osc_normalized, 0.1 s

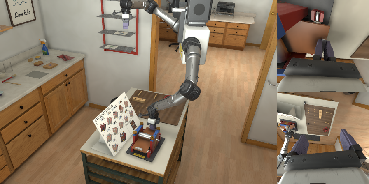R 544 -87 699, 0 0 -100, 0 -100 0, 94. L 300 463 87, 0 -1 -100, -39 -92 0, 10. Base. Camera 345 1841 1195, 4 -86 -50, -100 -5 1

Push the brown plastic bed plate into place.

[0.000, 0.000, 0.000, 0.000, 0.000, 0.000, -1.00, 0.000, -0.003, 0.000, 0.000, 0.000, 0.000, 0.58, 0.000, 0.000, 0.000]
